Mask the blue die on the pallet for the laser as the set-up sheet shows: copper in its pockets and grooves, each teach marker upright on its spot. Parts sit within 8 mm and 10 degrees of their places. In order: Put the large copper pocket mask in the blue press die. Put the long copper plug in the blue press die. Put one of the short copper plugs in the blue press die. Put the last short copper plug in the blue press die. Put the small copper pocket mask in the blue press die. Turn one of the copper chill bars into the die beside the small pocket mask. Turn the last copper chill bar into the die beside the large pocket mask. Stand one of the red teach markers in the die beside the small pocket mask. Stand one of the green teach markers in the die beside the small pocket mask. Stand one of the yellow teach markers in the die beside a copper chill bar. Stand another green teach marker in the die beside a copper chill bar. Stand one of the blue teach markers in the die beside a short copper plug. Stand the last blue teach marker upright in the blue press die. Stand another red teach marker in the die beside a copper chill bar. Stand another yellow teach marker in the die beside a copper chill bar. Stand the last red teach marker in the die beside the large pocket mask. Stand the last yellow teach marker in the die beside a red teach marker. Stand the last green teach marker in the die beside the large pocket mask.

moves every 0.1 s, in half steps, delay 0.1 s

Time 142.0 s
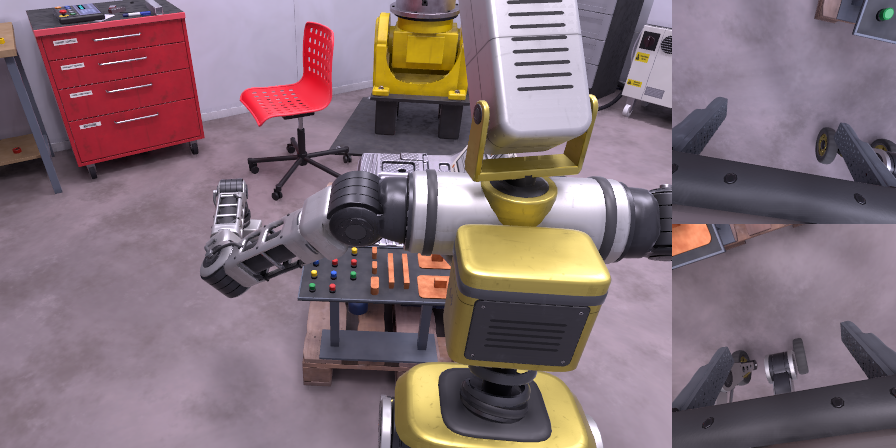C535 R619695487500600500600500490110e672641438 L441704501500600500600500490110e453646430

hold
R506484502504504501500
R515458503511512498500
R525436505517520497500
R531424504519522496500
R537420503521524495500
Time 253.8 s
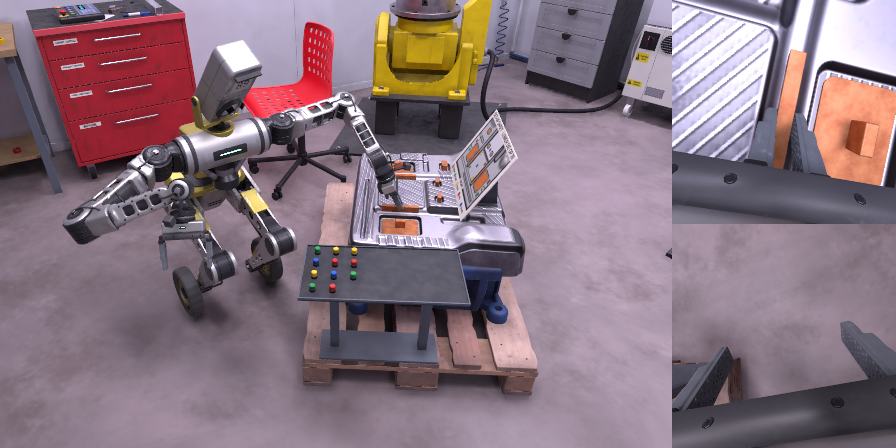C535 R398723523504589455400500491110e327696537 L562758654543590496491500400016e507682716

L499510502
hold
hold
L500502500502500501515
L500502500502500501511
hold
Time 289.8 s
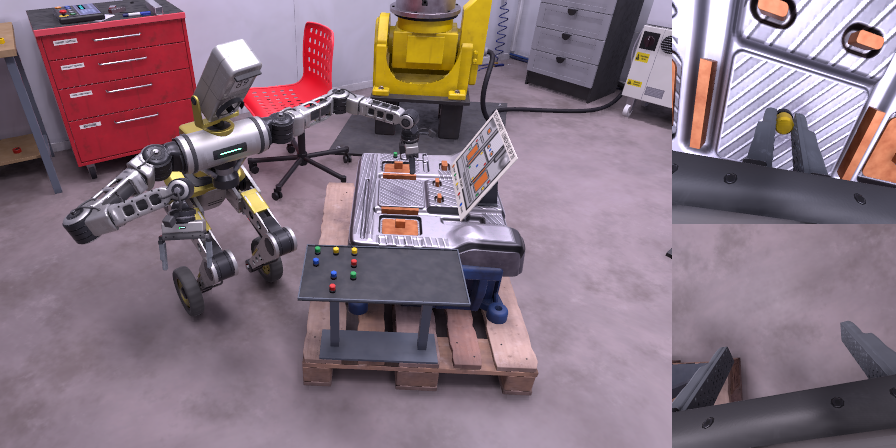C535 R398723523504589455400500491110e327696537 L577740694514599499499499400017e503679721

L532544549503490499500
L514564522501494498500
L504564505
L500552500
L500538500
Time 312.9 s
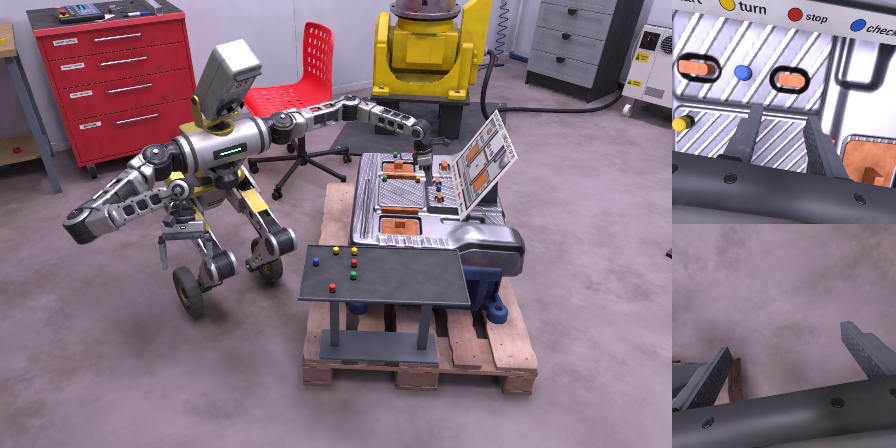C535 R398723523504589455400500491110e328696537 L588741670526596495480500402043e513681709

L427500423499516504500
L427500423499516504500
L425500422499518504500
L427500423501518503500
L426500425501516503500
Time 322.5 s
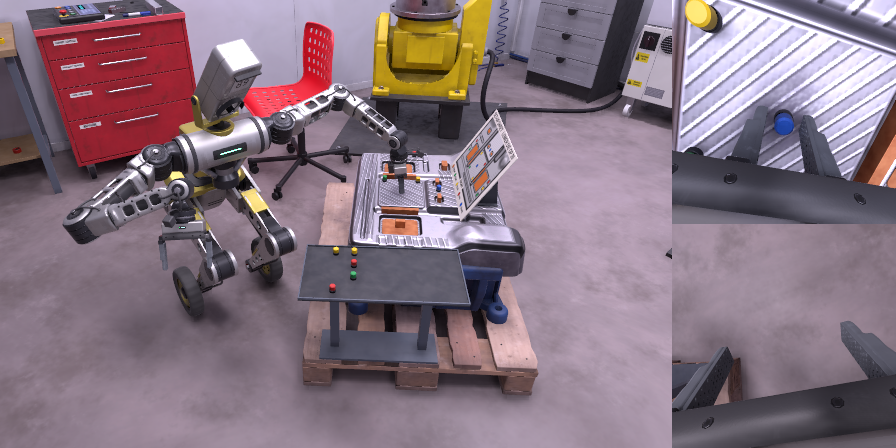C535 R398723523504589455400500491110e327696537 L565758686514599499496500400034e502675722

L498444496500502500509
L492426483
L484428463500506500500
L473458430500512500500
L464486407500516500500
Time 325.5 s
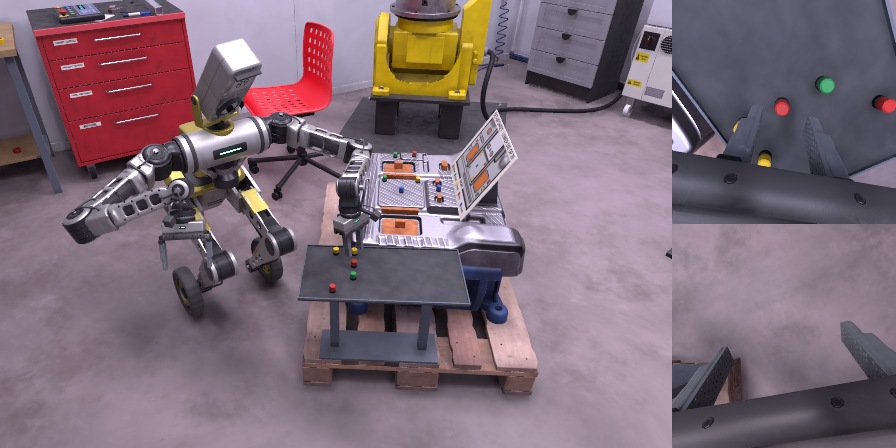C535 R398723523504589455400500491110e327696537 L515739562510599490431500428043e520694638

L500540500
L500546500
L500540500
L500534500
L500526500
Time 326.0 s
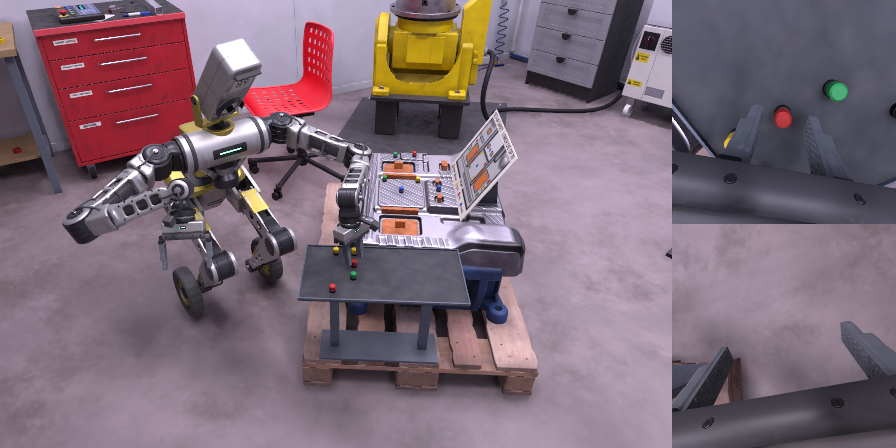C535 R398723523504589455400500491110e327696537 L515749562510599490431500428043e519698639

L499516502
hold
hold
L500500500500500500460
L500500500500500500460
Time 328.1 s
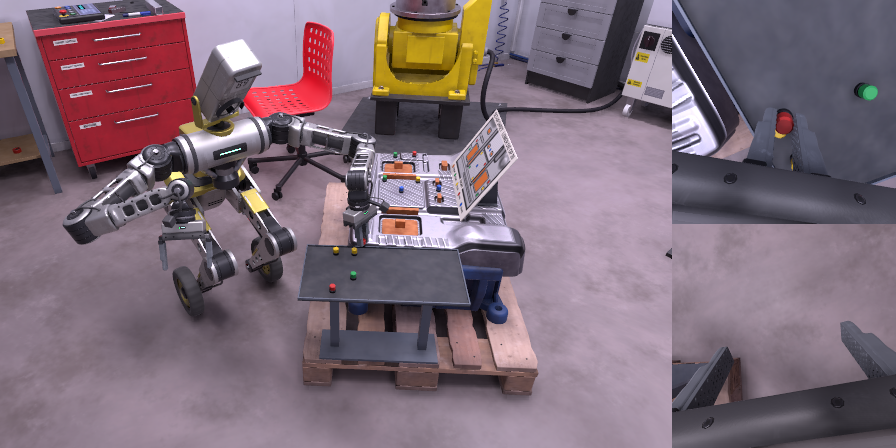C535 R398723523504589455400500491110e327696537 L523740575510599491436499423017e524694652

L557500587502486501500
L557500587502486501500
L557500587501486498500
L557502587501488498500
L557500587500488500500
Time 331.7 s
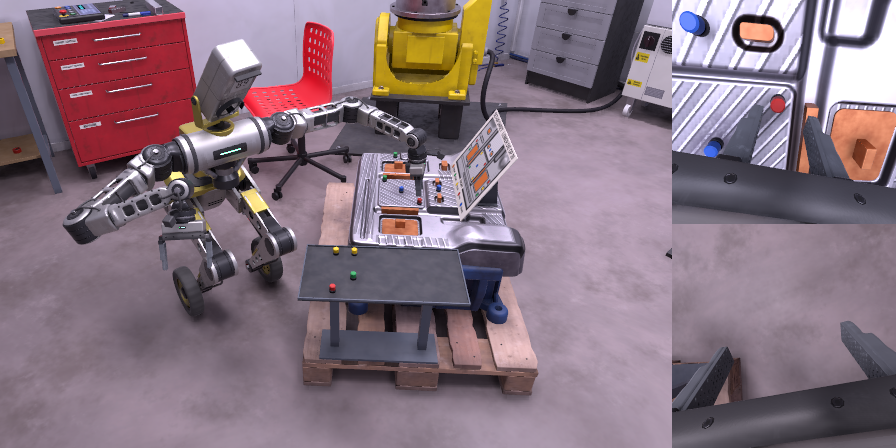C535 R398723523504589455400500491110e328696537 L578744662514599496476500403043e514682707

L433488428500514500500
L429496422500514500500
L428498424501514503500
L428500424501514503500
L428498424500516500500
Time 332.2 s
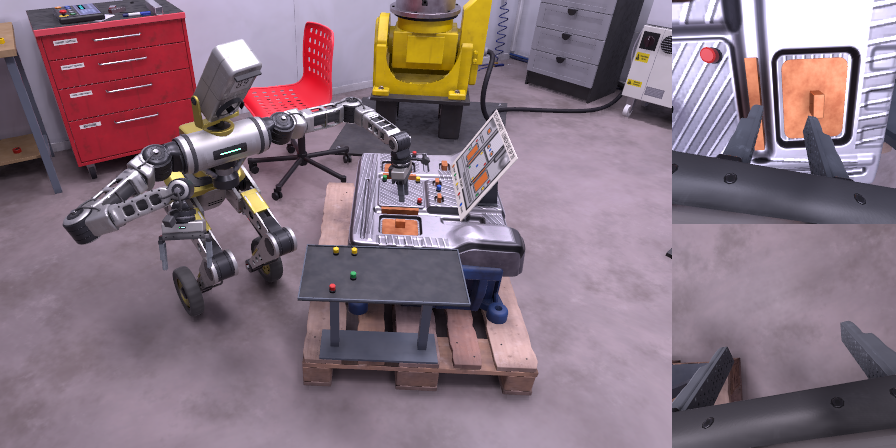C535 R398723523504589455400500491110e328696537 L560741642513599495464500407043e515682706

L429498422500516500500e519512469
L429498422499514502500e522512461
L428500424499514502500e523514453
L428500424500514500500
L430498425500516500500
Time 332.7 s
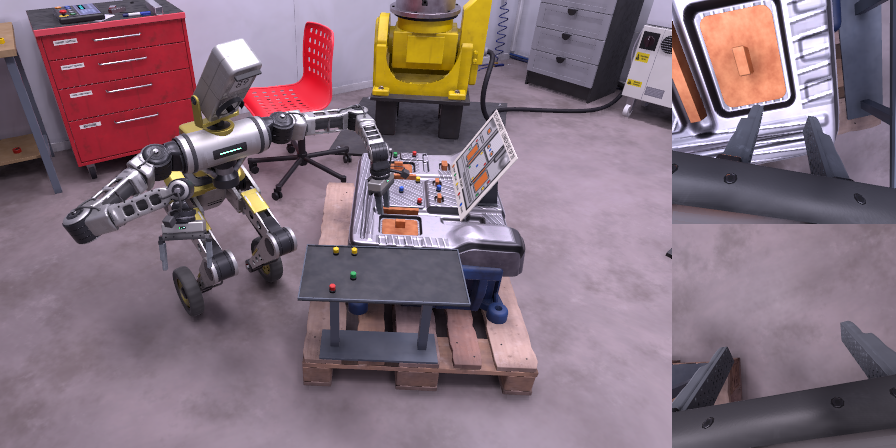C535 R398724523504589455400500491110e327696537 L542741623512599493452500412043e520686697

L428498424499516502500
L428498424499514502500
L429498422500514500500
L429498422500514500500e510512415
L430498425500514500500
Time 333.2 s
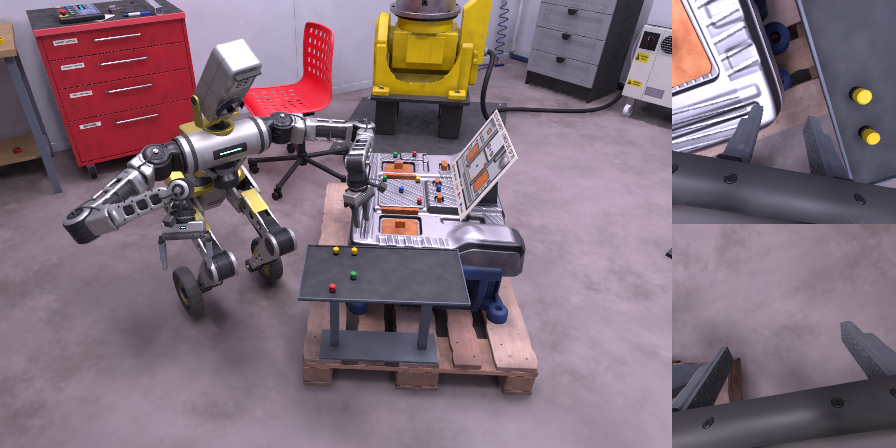C535 R398723523504589455400500491110e327696537 L520740599511599492439500421043e525692677

L430498425500516500500
L432498426499514502500
L437498433499512502500
L454500451500510500500
L479500478
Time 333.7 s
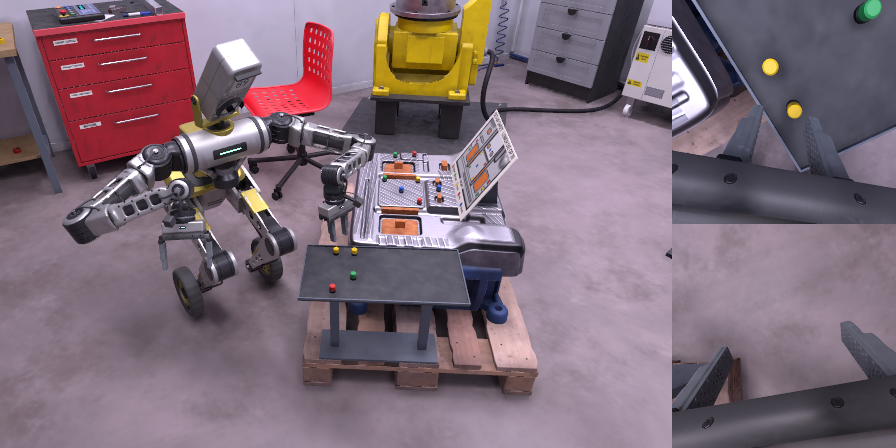C535 R398723523504589455400500491110e327696537 L502739580510599490429500430043e524695653

hold
hold
hold
L500520500
L500538500
L500544500
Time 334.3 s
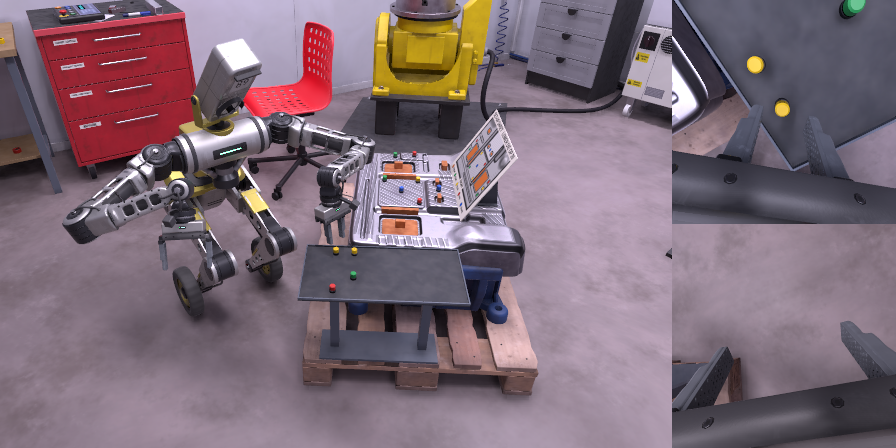C535 R398723523504589455400500491110e327696537 L501741578510599490428500430043e523696649

L500540500
L500536500
L500526500
L500514500
hold
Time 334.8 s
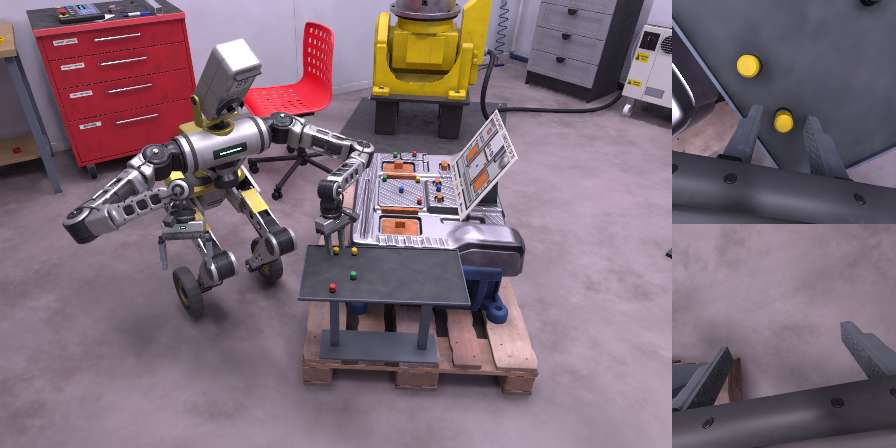C535 R398723523504589455400500491110e327696537 L501751578510599490428500430043e522701650

hold
L500500500500500500460
L500500500500500500460
L500500500500500500472
hold
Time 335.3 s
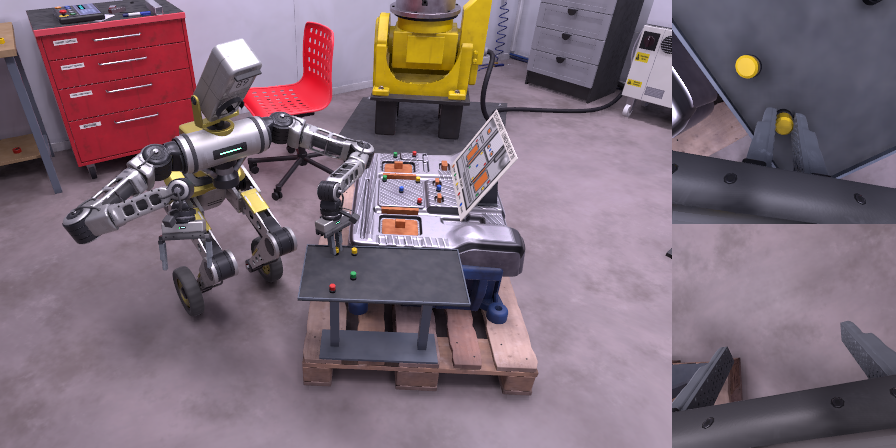C535 R398723523504589455400500491110e327696537 L501752578510599490428500430017e522701650

L499498502e503492502
L500484500
L501466498
L500456500
L500454500
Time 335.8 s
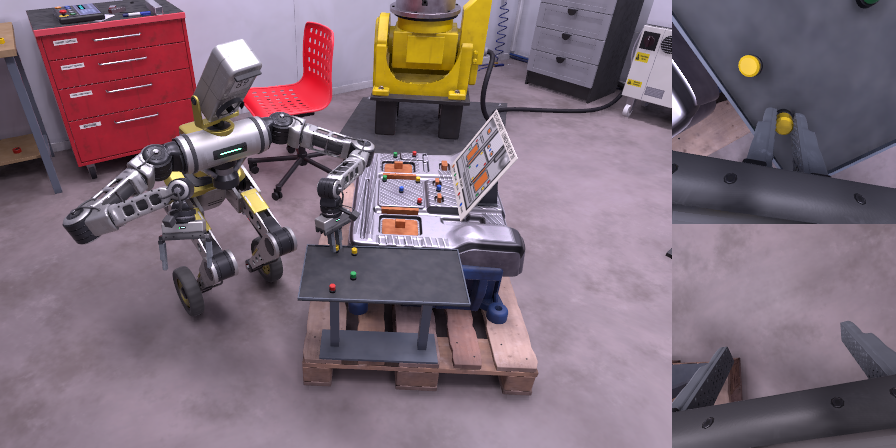C535 R398723523504589455400500491110e327696537 L501748578510599490428500430017e522699650

L500470500500500500500
L500490500
hold
hold
L513492523500496500500
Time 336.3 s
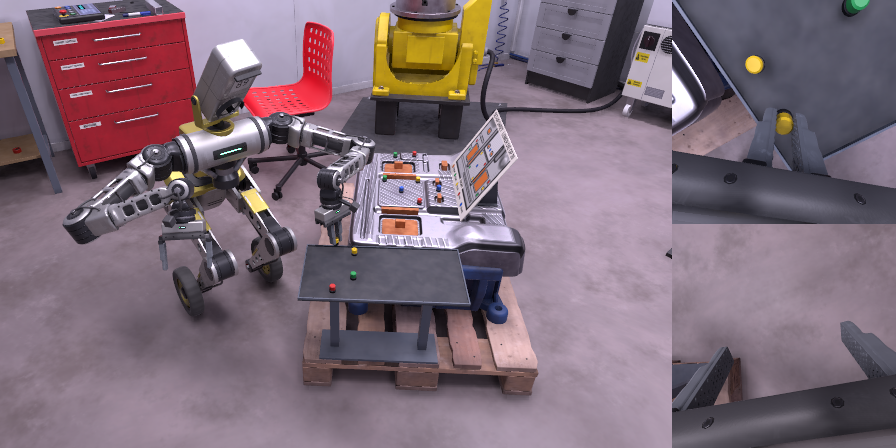C535 R398723523504589455400500491110e327696537 L501742578510599490428500430017e523696650

L527486550500490500500
L536490568500486500500
L541496579500484500500
L545498587500484500500
L548500593502482501500
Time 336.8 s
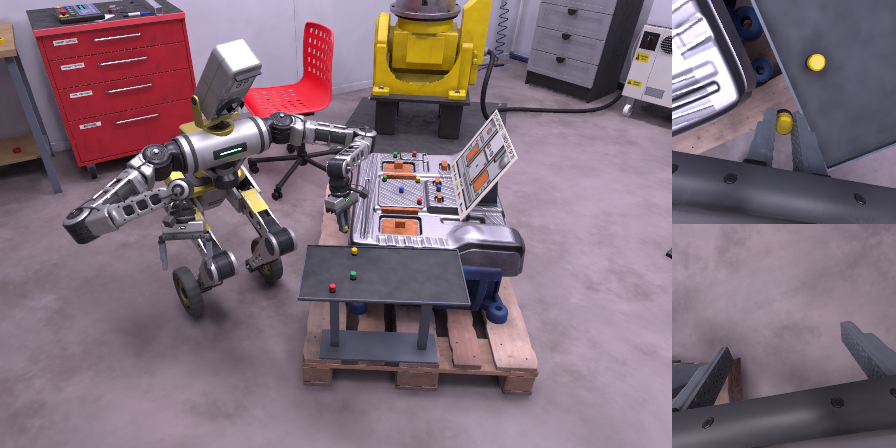C535 R398723523504589455400500491110e327696537 L509740595511599490436500423017e525694665

L549502594502482501500
L549500594500482500500
L548500593500482500500
L548500593500482500500
L549500594502482501500
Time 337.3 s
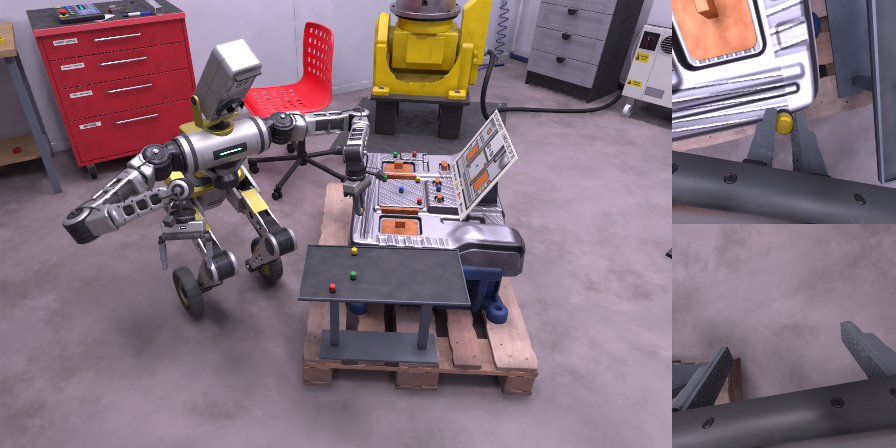C535 R398723523504589455400500491110e327696537 L521740618512599492449499414017e521688694

L549500594503482499500
L549500594501482498500
L549500594500482500500e446468568
L549500594500482500500e448474554
L549502592500482500500e452478545
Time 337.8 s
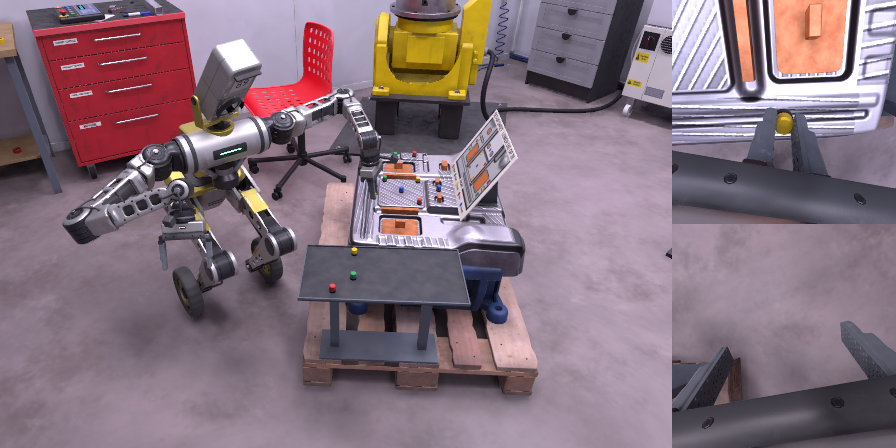C535 R398723523504589455400500491110e327696537 L536740647513599495467500406017e507677716

L545510589500482500500
L541520579500484500500
L527542550503490499500
L512562521501496498500
L504564505
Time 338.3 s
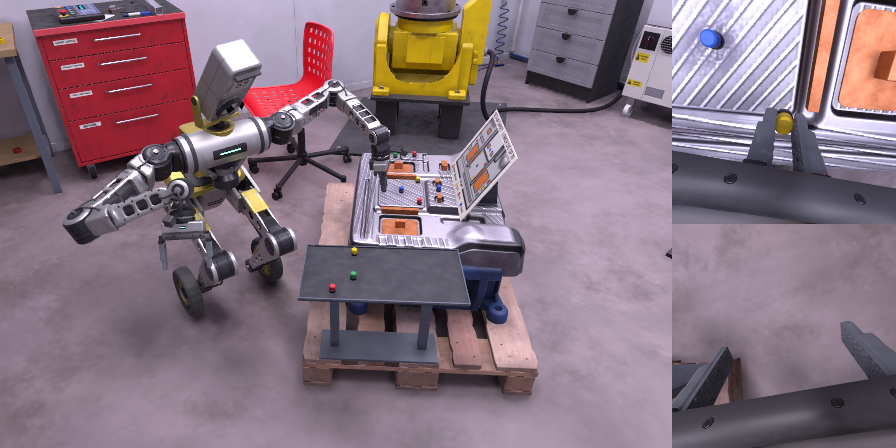C535 R398723523504589455400500491110e327696537 L546747667513599497479500402017e498672724

L500552500
L498538499
L500526500
L500512500
hold
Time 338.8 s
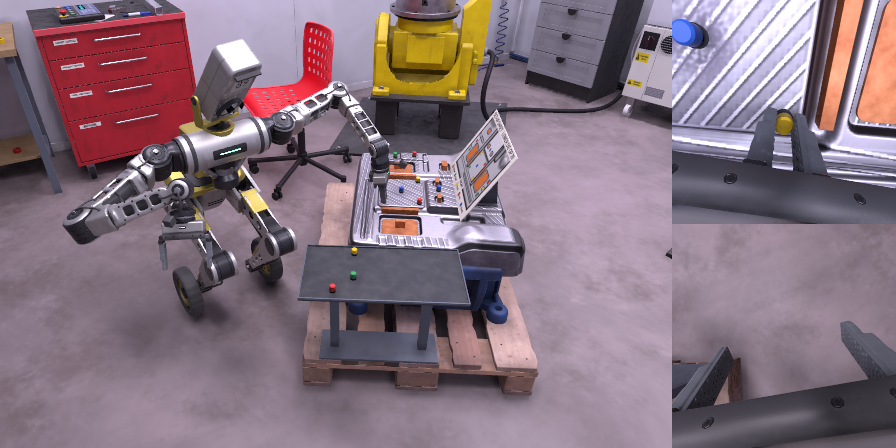C535 R398723523504589455400500491110e327696537 L547758667514599497479500402017e501673722

hold
L500500500
hold
hold
hold
L500500500500500500517
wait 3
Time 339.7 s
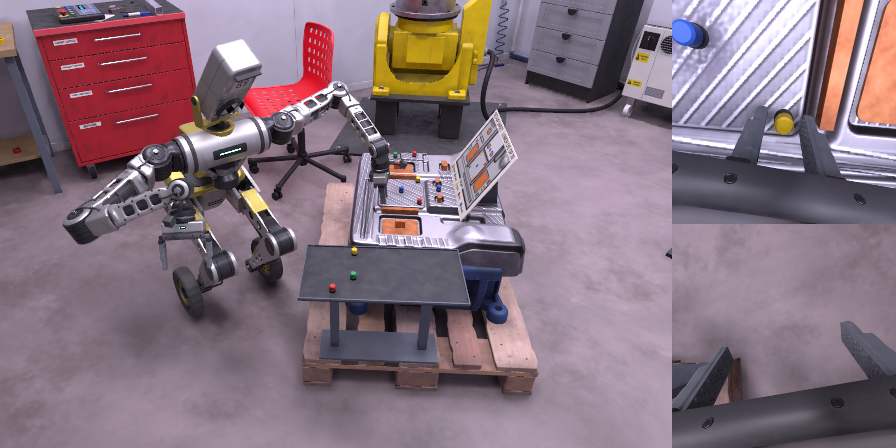C535 R398723523504589455400500491110e328696537 L547758667514599497479500402034e501673722

L500492500
L498470499
L498446496500500500509
L495428487500502500500
L488430465500506500500
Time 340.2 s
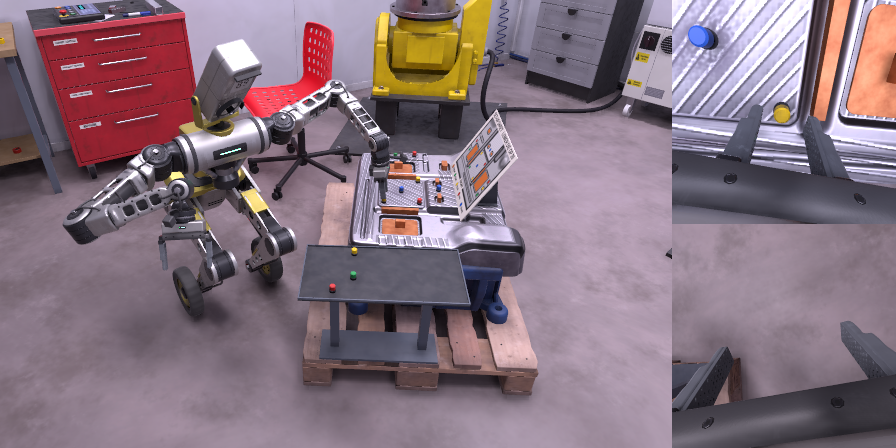C535 R398723523504589455400500491110e328696537 L546750666514599497479500402043e499672723

L478456434500510500500
L467484410501514503500
L463496402502516501500
L464500400500518500500
L464500400500518500500
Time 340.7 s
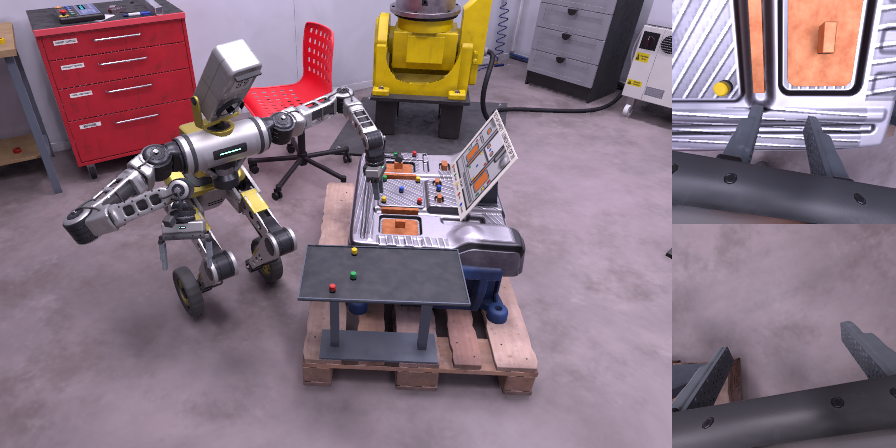C535 R398723523504589455400500491110e328696537 L539741645513599496468500405043e507676717

L464498400500516500500
L464498400498516499500
L464500400498516499500
L464498400500516500500e536530408
L463498402499516502500
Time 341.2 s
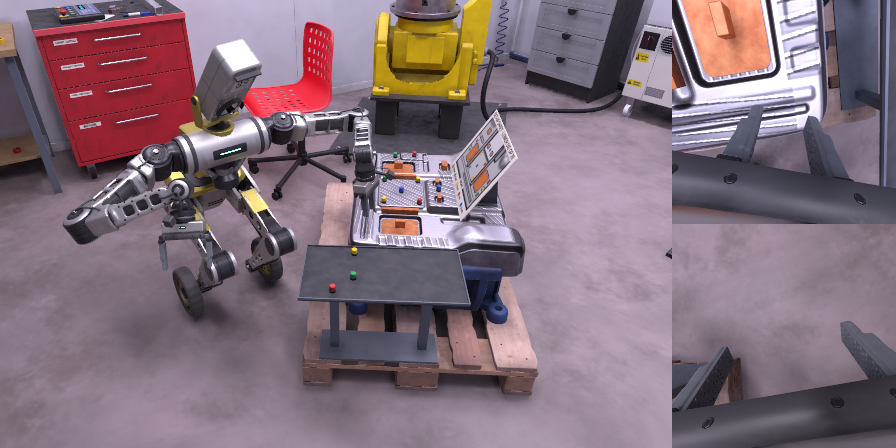C535 R398723523504589455400500491110e328696537 L528741617512599493453500412043e520688695

L465498403500516500500
L464500400500516500500
L464498400498518499500
L463498402498518499500
L466498401500516500500
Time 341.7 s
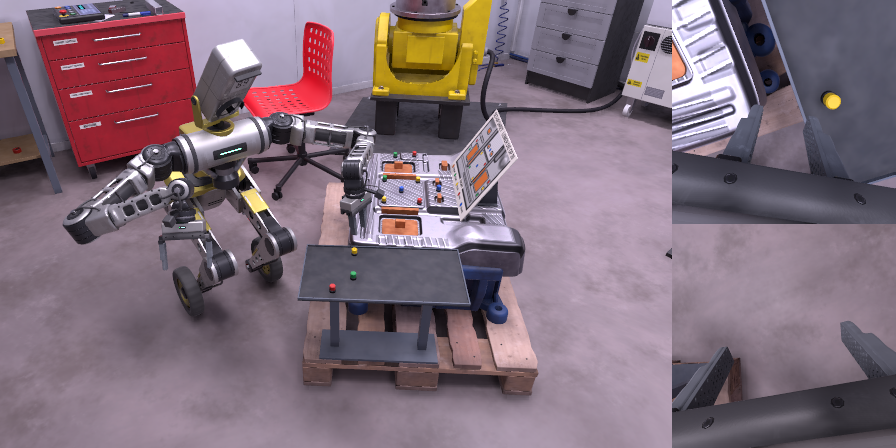C535 R398723523504589455400500491110e328696537 L519740589511599492439500421043e525695667

L466498401499516502500
L463498402497516501500
L463498402498516499500
L464498400500516500500e464490407
L464498400498516499500e457488410
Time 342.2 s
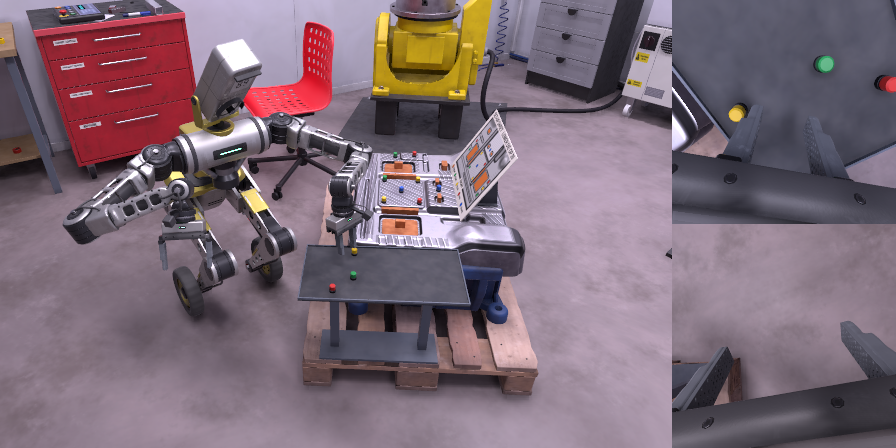C535 R398723523504589455400500491110e328696537 L508740562509599490428500431043e520697640

L464498400498518499500e449486412
L466498404498516499500
L469498411498514499500
L475500430498512499500
L487498462
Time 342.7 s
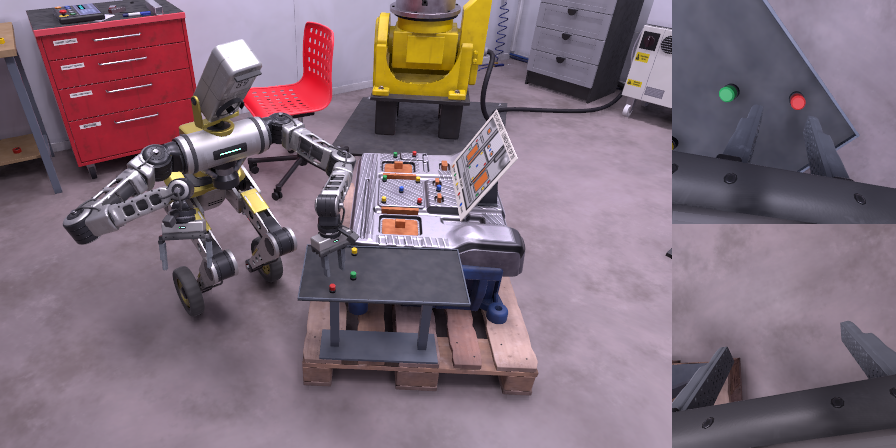C535 R398723523504589455400500491110e328696537 L500739538508599489419500441043e504693615

hold
hold
L502500501499500502500
hold
hold
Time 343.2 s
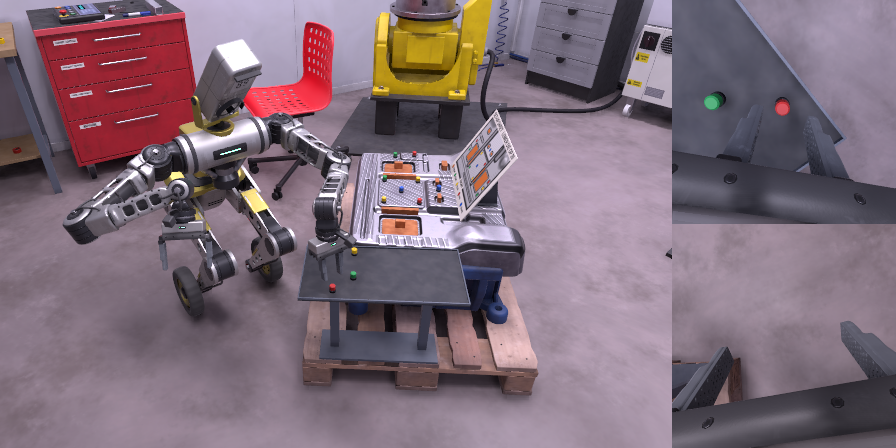C535 R398723523504589455400500491110e328696537 L498739533508599488417500444043e501692611

L500520500
L500540500
L500546500
L500540500
L500536500
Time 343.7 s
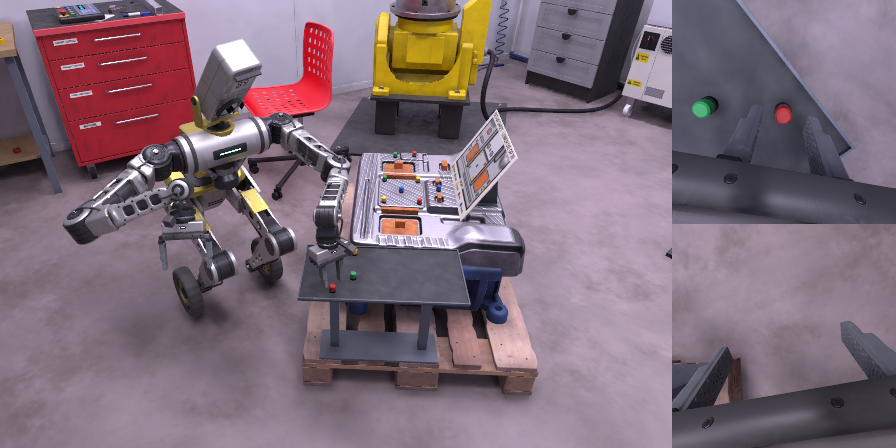C535 R398723523504589455400500491110e327696537 L498747533508599488417500444043e500695612

L500528500
L500516500
hold
hold
L500498500500500500460
L500498500500500500460
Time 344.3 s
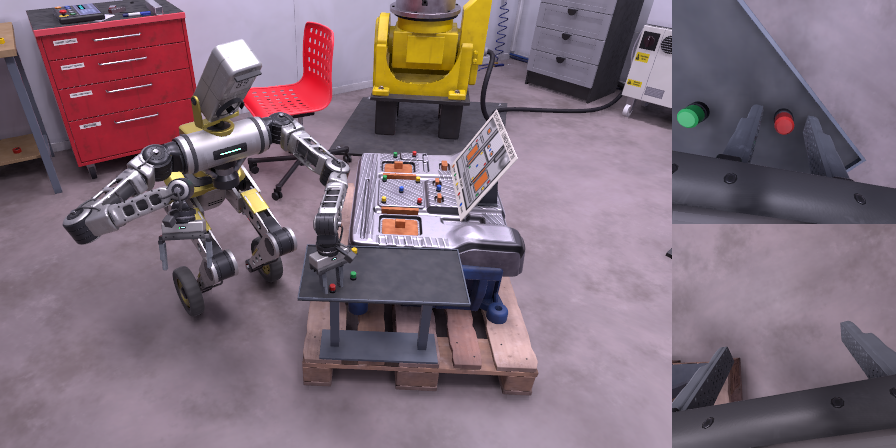C535 R398723523504589455400500491110e327696537 L498752533508599488417500444043e499698612

L500500500500500500460
L500500500500500500483
L500498500
L500484500
L501466498
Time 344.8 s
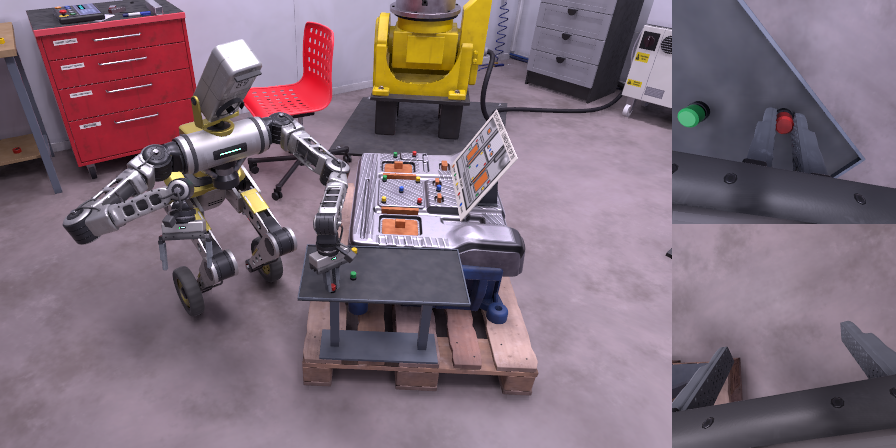C535 R398723523504589455400500491110e327696537 L498751533507599488417500444017e500698612

L501456498
L500456500
L500470500
L499490502
hold
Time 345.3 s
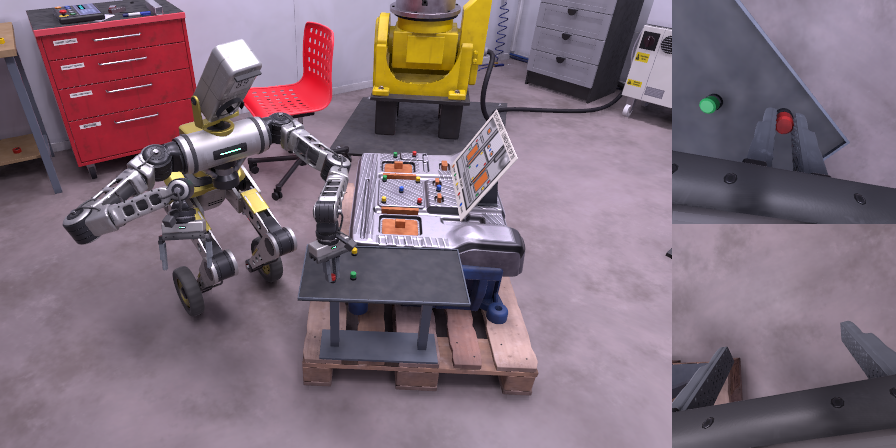C535 R398723523504589455400500491110e328696537 L498742533508599488417500444017e500694611

L500500500
L503498502
L519492518500498500500e520492516
L537486535500496500500
L551490550500494500500
L559496560500494500500
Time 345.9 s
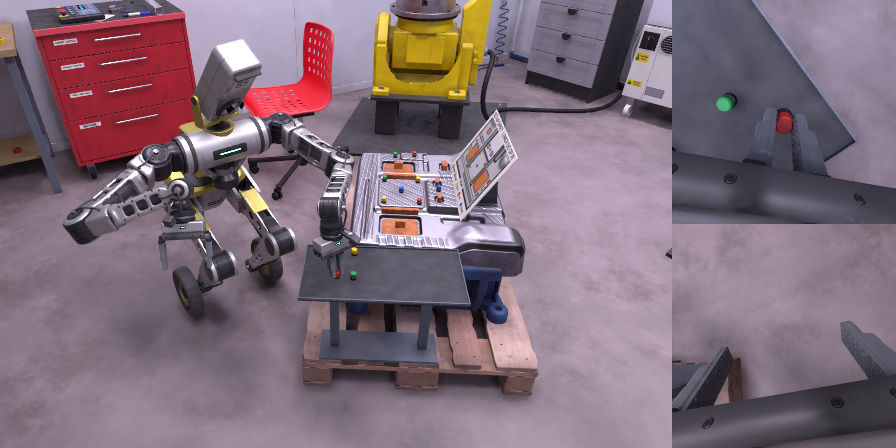C535 R398723523504589455400500491110e327696537 L502740537508599488418500442017e505693615

L567500568500492500500
L571500570502492501500
L572500571502492501500e540498569
L572500571500492500500e536496571
L572500571500492500500e530496569
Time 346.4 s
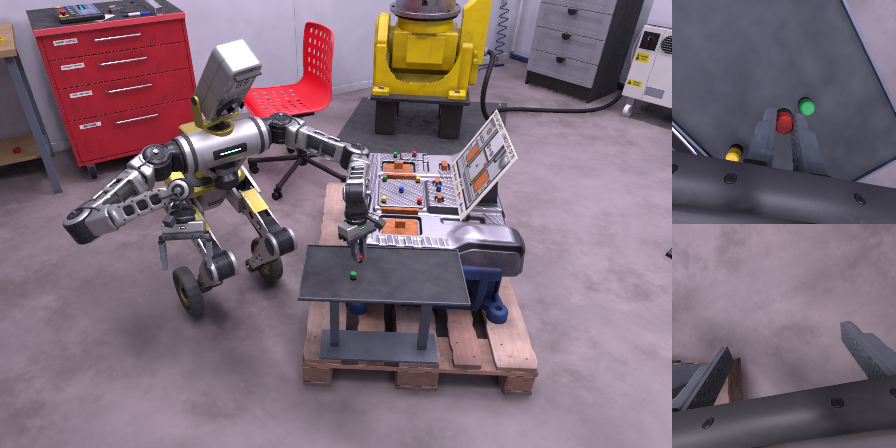C535 R398724523504589455400500491110e327696537 L521740556509599489423500436017e517694633

L572500571500490500500
L572502571501490498500
L572502571503492499500
L573498570502492501500
L574500573500492500500
